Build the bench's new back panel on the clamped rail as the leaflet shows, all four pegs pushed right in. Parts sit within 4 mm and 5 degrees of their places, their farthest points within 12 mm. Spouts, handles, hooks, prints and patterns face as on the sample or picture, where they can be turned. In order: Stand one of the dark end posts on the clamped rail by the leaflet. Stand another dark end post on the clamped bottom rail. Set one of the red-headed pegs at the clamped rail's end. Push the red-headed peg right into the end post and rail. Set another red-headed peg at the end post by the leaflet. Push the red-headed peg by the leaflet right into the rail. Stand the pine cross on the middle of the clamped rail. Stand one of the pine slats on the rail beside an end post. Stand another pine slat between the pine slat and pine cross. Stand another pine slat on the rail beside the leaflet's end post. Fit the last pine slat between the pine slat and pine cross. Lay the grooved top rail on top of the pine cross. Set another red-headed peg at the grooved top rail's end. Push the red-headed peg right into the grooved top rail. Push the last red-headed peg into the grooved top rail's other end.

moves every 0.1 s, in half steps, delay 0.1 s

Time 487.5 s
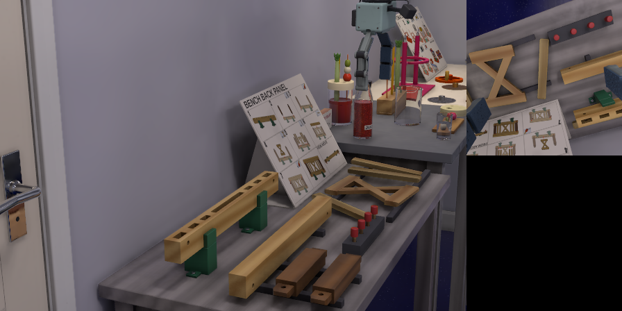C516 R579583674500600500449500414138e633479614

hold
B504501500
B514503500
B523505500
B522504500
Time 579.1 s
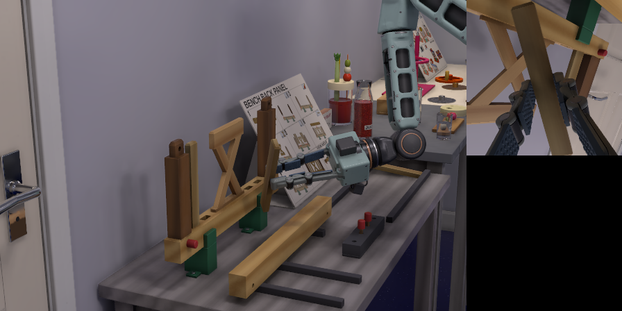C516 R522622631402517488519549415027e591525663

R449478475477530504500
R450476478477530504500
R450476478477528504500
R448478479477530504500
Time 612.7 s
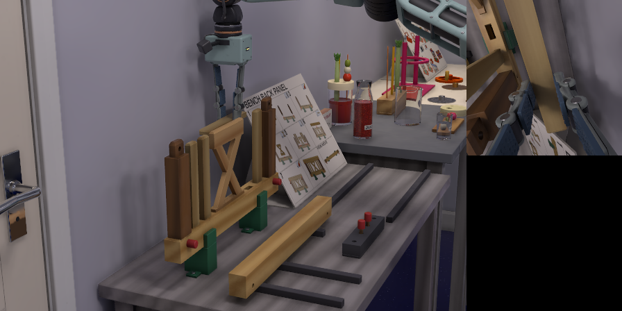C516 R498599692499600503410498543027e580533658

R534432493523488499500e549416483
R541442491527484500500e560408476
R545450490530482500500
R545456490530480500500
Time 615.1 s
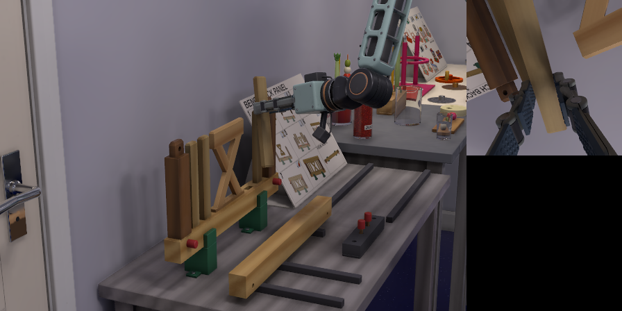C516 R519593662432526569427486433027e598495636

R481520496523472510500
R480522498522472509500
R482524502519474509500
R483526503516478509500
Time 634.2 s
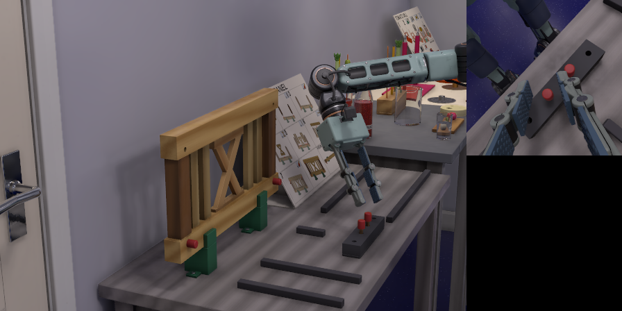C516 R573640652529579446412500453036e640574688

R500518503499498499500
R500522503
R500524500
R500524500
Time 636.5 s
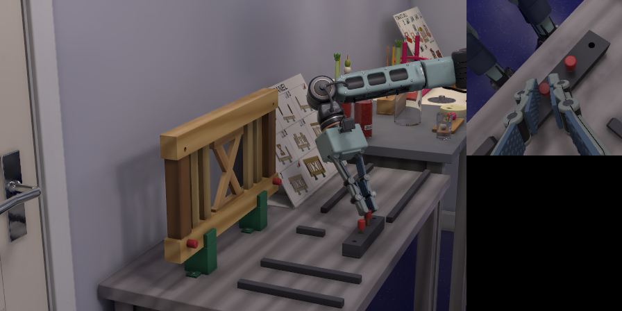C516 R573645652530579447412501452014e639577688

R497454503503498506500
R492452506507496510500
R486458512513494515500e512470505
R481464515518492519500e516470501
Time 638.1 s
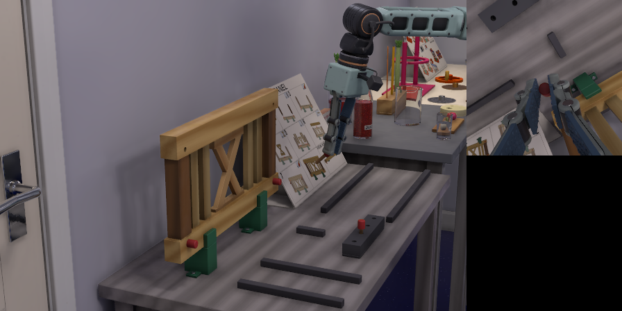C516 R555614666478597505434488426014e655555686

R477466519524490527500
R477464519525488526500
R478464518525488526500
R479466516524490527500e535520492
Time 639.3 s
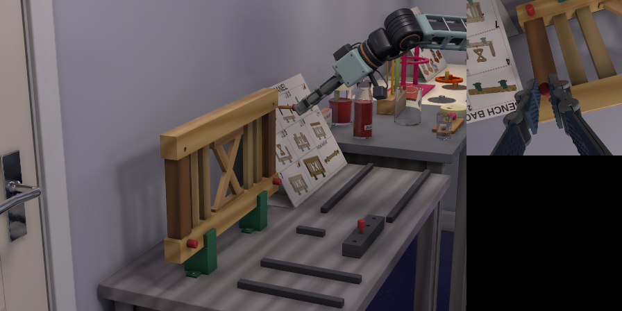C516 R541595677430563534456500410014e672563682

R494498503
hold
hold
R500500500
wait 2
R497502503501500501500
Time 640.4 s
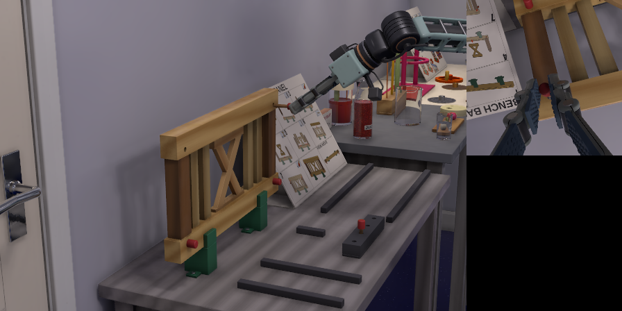C516 R538595678429561534456500410014e671564683

R483500509e483506506
R479502511e482508508
R476502511
R471500514501500501500
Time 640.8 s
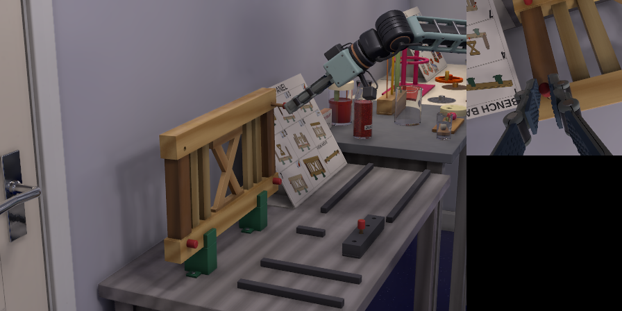C516 R536595680429562534456500410014e668565684

R465500517
R465500517
R468500517
R472500515
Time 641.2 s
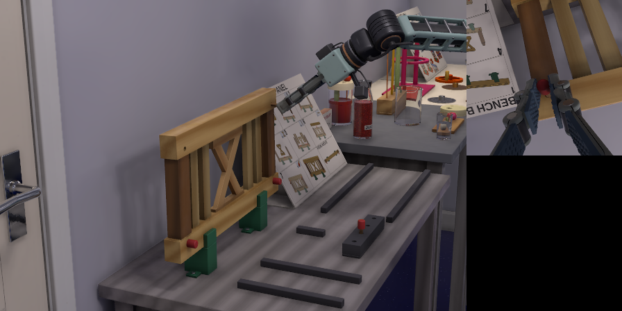C516 R531595682430562534456500410015e664563685

R476500514e483510503
R482500511
hold
hold
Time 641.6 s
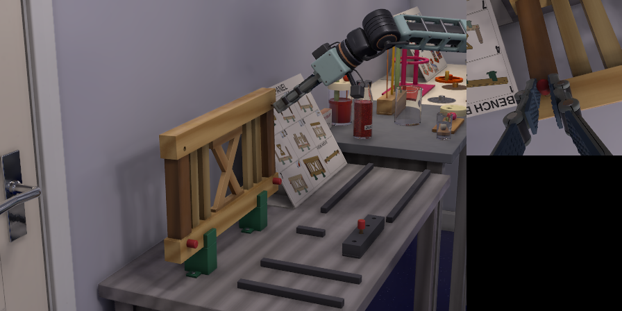C516 R530595683430562534456500410014e662564686

R492500506
R499500501501500501514
R499500501500500500500
hold
hold
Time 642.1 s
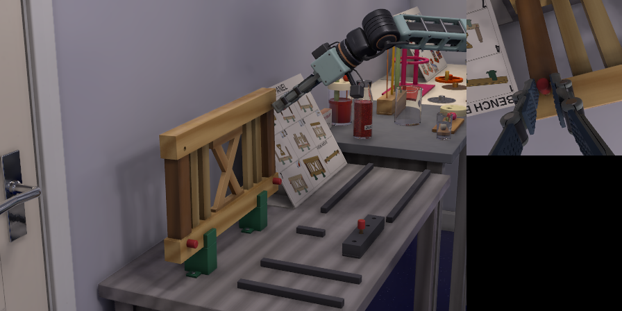C516 R530595683430562534456500410025e662563686

R504500498
R519502491
R535502483499498499500e531506490
R542502479e541506489
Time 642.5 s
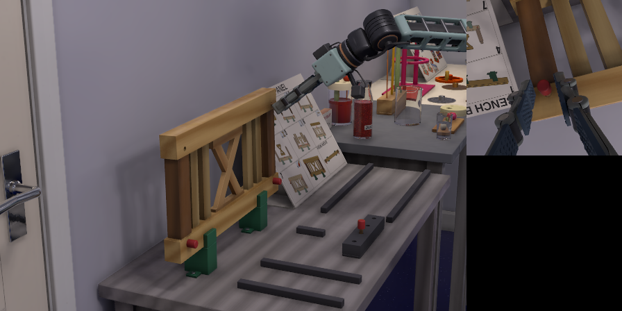C516 R531595682430562534456500410029e664563685

R539502482e536502487
R524502489e519496491
Re506498497
R500500500
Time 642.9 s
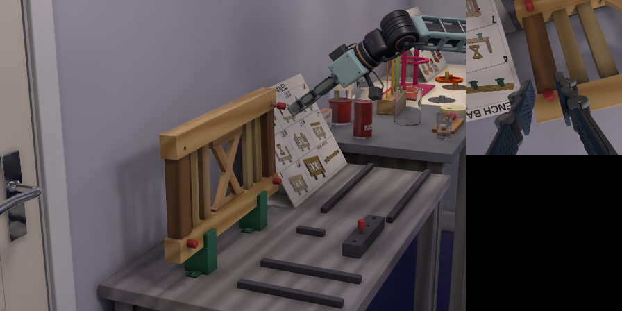C516 R539596678430563533457500410029e671564683

R500498500499500499472
hold
hold
hold
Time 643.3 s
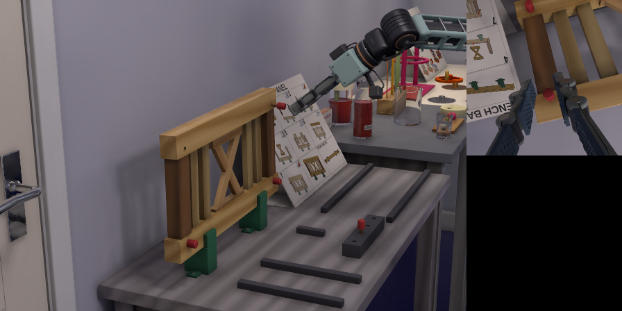C516 R539596678430563533457499410023e671563683

hold
hold
hold
R497500500
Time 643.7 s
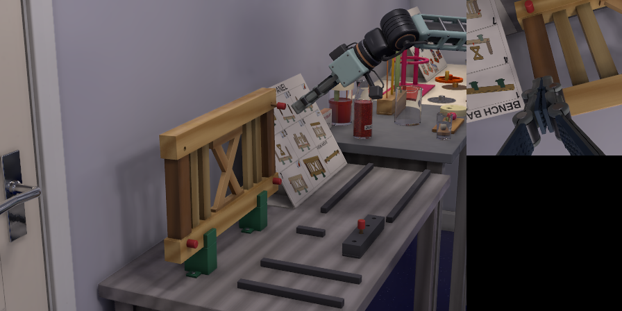C516 R539596678430563533457499410000e671563683

R494500503
R490502505
R486502506
R483500509e486504506
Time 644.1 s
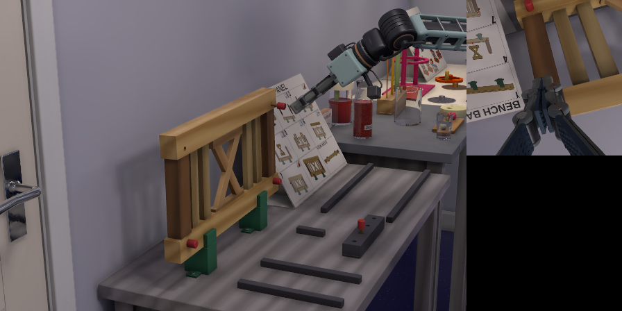C516 R538596679430563533457499410000e670563683

R482500511e483506506
R479500511503500500500e482506508
R478500512e480500506
R469500515501500501500e478498507
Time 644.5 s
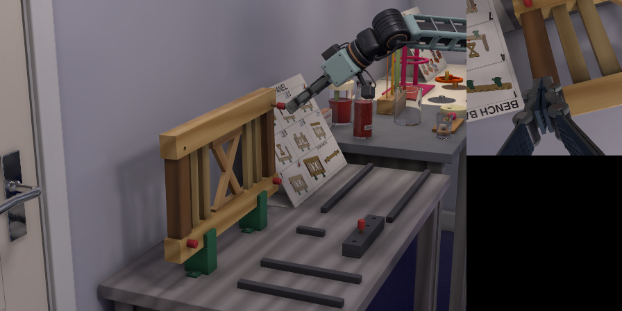C516 R535596680430564533457500410000e666564684

R467502518e475502507
R465504520
R465504520
R468506517
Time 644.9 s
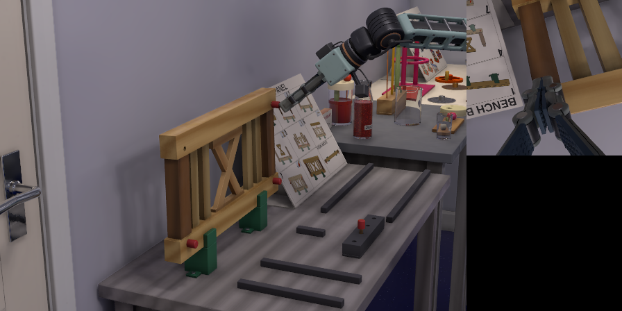C516 R531595682430563533457500410000e662563685

R467506518
hold
hold
R476504514
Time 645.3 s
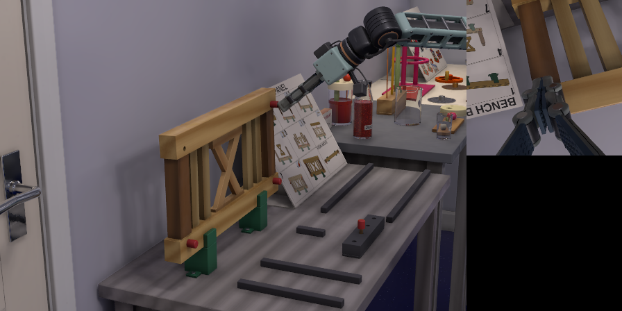C516 R531595682431564533457500410000e662562685

R486504509
R496502504e504508498
R503500500500500500523e504506498
R504500498
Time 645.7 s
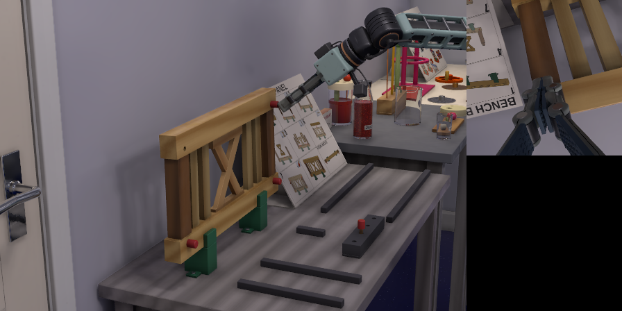C516 R532595682430563533457500410000e663563685

hold
hold
hold
hold
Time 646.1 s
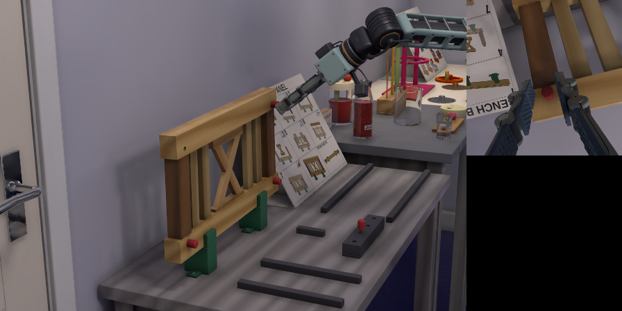C516 R532595682430563533457500410029e664563685

R499500501
R490498505
R480498506
R480498506
R487498505
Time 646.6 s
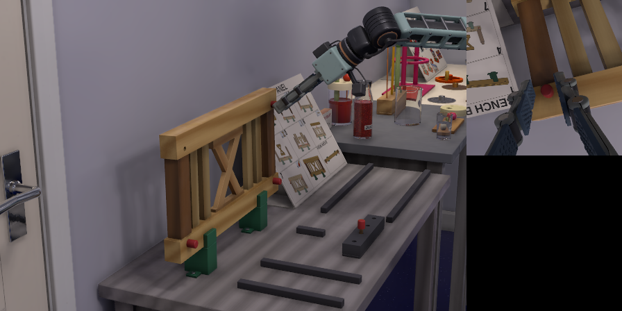C516 R530595683430563533457500410029e662562685

R494498503
hold
hold
R500500500499500501490
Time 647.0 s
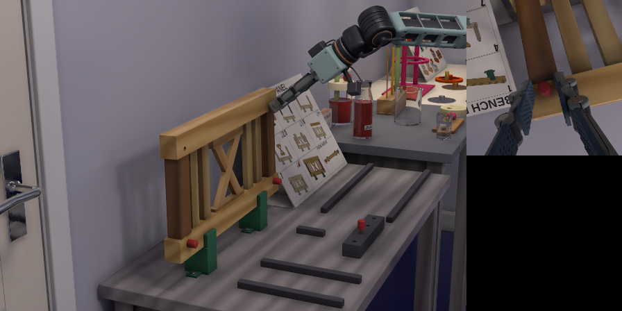C516 R528594683430564533457500410029e660561686

R500500500500500500471
hold
hold
hold
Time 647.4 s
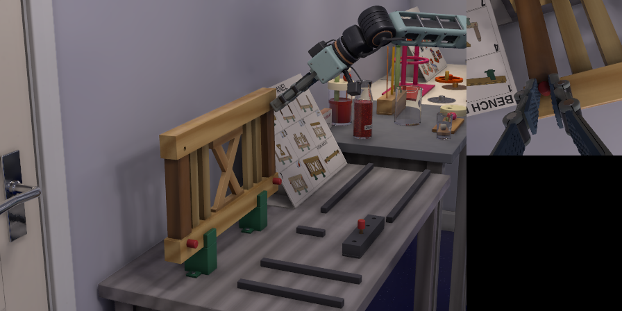C516 R528594683430564533457500410015e660561686

hold
hold
R506502497502500504500e510516498
R511504494503502506500e511518497
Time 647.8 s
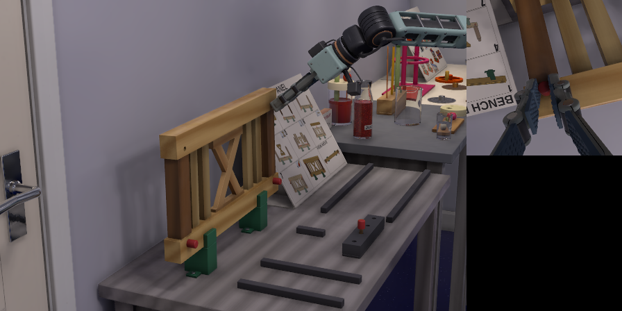C516 R529595683430562534457500410014e661563686

Re507512498
hold
R500500500
R500500500500500500514
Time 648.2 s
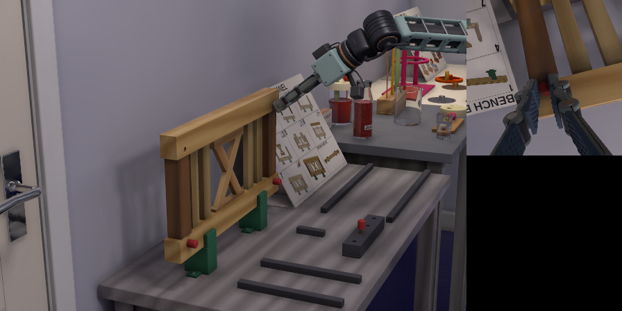C516 R530595683429561535456500410014e662564685

hold
hold
hold
hold
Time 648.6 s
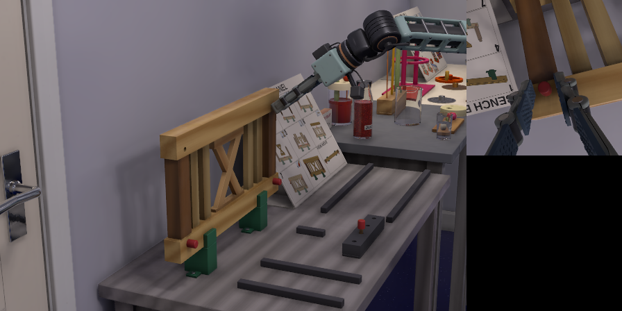C516 R530595682429561535456500410029e662564685

hold
hold
hold
hold
hold
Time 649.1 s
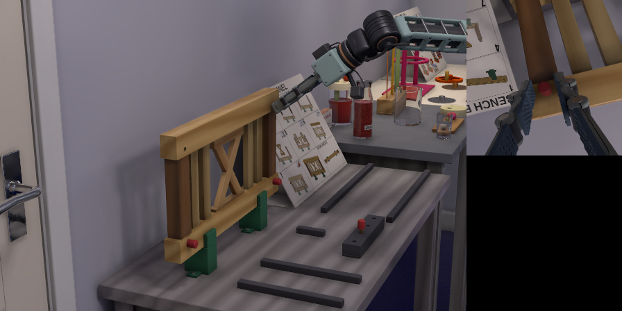C516 R530595682429561535456500410029e662564685

hold
R507500495
R515502492499500499500
R526504486497500497500
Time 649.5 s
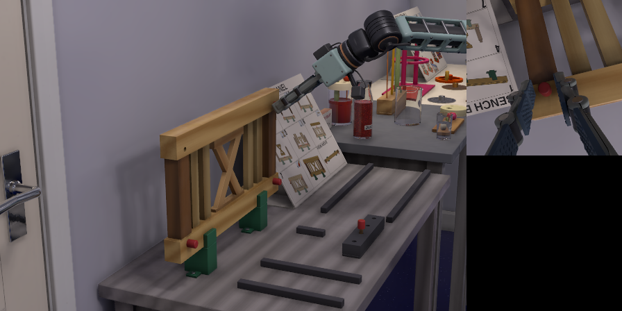C516 R531595682429561535456500410029e663564685

R533508479497500494500e522494493
R540514472495500487500e518486495
R540520466491500481500e507476498
R534526466488500475500e490466502
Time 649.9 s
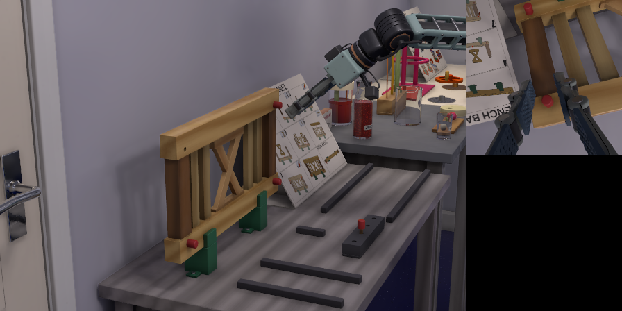C516 R540598676435569532456500410029e667561684

R530532465486500471500e476462505
R527538465483500468500e465462506
R525538464483500468500e461472507
R527536462485500467500e455472507
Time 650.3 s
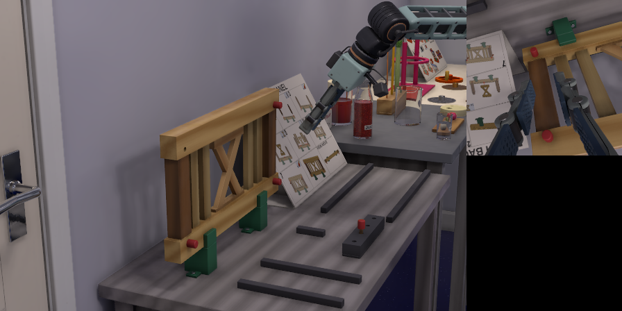C516 R546606668452585523456500410029e661554685

R528536464485500467503e451478506
R527536465483500468500
R527536465482500467505
R525536464485500467500
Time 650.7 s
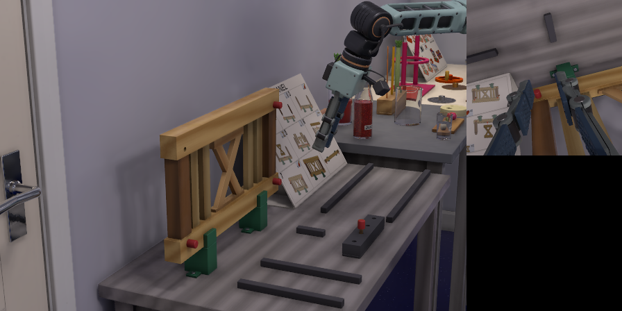C516 R551612661471595514456499410033e653550686

R527536462485500467500
R528536464483500468500e448506503
R527534465483500468500e449516505
R525534464483500468500
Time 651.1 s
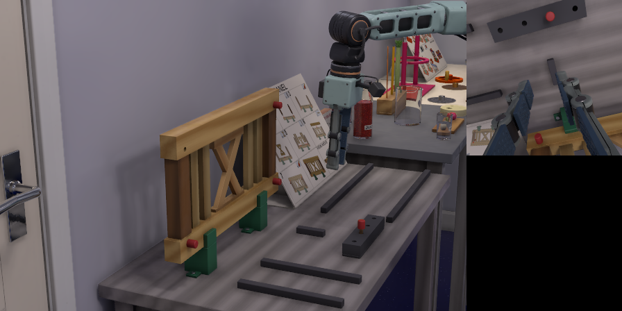C516 R557620653495600502455499410034e642549687

R527536462485500467503
R527534465486500468500
R526534466485500469500
R523538469486500474500
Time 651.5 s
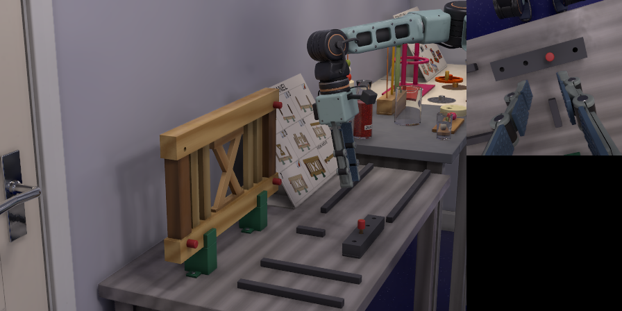C516 R563628645520597490455500411037e631552687

R519542474488500478500e463538499
R516540480492500482500e473536500
R511536485494500486500
R505524491
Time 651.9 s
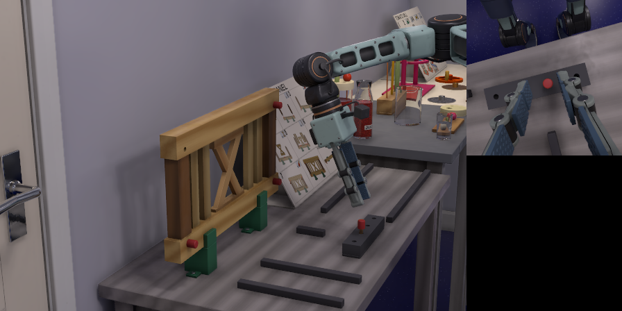C516 R567637640535592482455500411037e623560687

R503514497497500497500
R501506499
R500504500
hold
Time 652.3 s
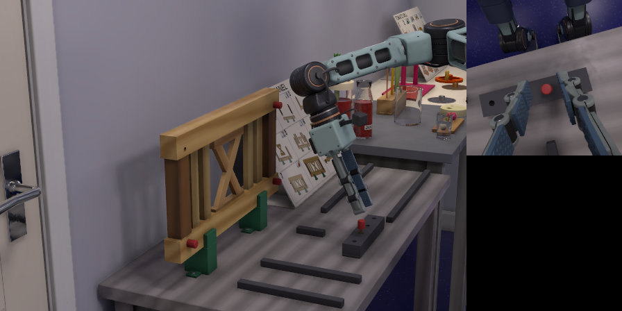C516 R568639639538591480455499411037e621562687

hold
R500500500
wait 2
R500504500
R500510500
R500518500501498499500
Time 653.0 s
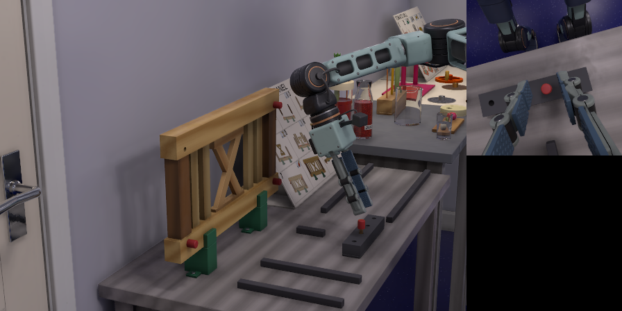C516 R568640639537591481455499411037e621562687

R501524501
R500528500
R500526500501500501500
R500518500
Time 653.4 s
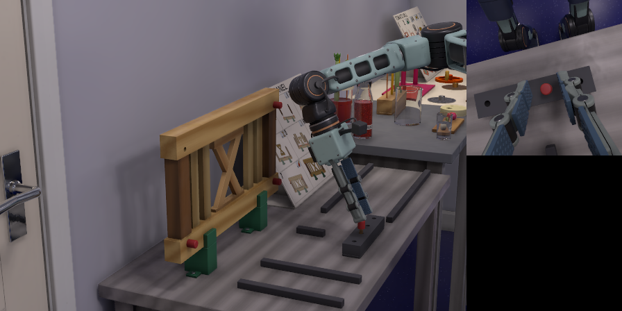C516 R568645640538590481456500410037e620564687

R500510500500500500463
R499506501
R500504500
hold
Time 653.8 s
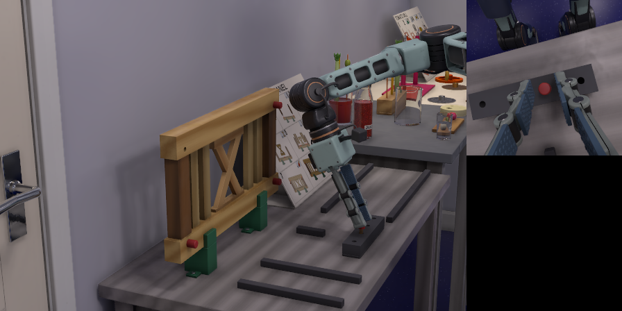C516 R567648640538591482456500410024e619566686

hold
hold
R500494500
R500486500e504500501
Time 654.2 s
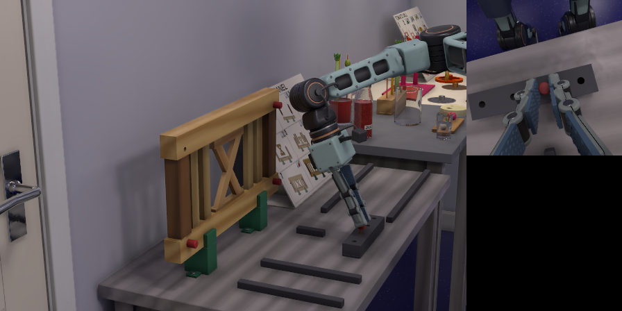C516 R568648639538591482456500410014e620566687

R500472500
R497462497501500501500
R488454492503500506500
R481452485506500511500
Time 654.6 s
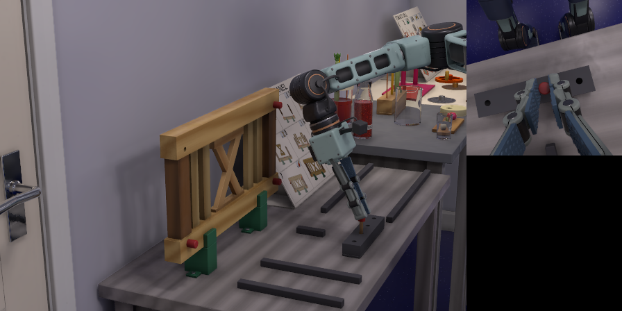C516 R567642639537591482456501410014e620563687

R471456476508500518500
R460460466509500522500e493472496
R452464461512500528500e483474492
R446468455515500531500e480470492
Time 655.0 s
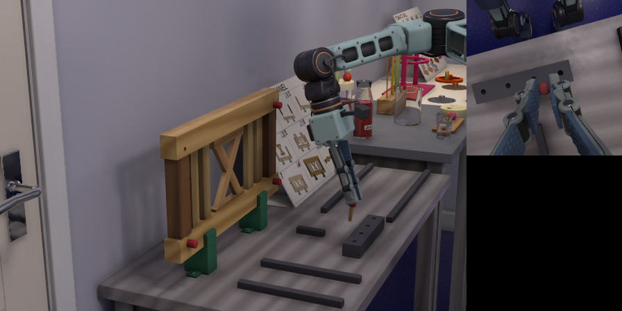C516 R561633634526596488456501410014e619556686

R443468453515500533500e473468488
R443468453515500533500e471468487
R444470454514500532500e468466484
R444470454514500532500e461470480
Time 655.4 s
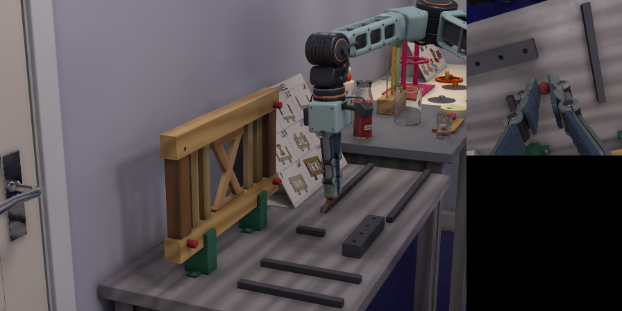C516 R549625624502600500456501410014e613549683

R444468454515500533500
R442468454515500533500
R444470454515500533500e449464464
R444470454515500533500e448470462
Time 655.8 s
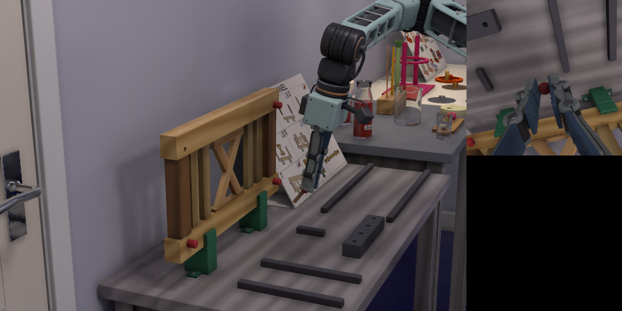C516 R537619614478597512456501410014e603541677

R443468456515500533500e445472457
R443466456515500533500e442472451
R444468454515498533500e440472441
R446468453515498533500e440476439
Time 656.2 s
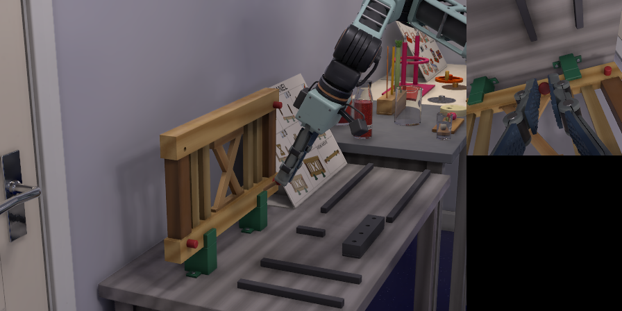C516 R524612604455586523455501411014e590534667

R444466454515500533500e439480433
R444466454515500533500e441484429
R446468455515500533500e445488427
R446468455517500532500e448492427
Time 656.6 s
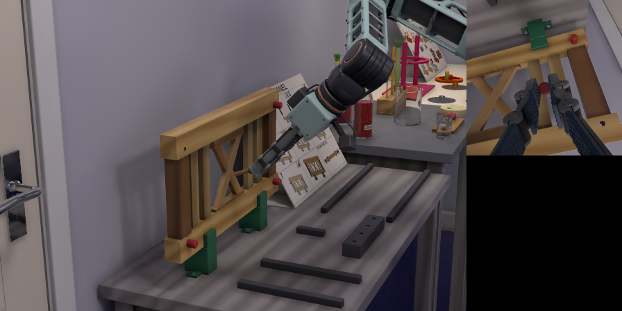C516 R512604594435569532455500410014e577529653

R445470463514500529500e456498432
R448476471512498525500e467502445
R455480480509498519500e476504458
R461486486508500515500
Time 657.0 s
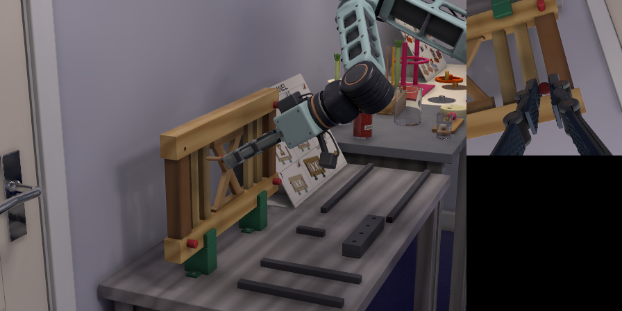C516 R500598586422550539455500410014e567529638

R474492493505500510500
R486496498
hold
R499500501
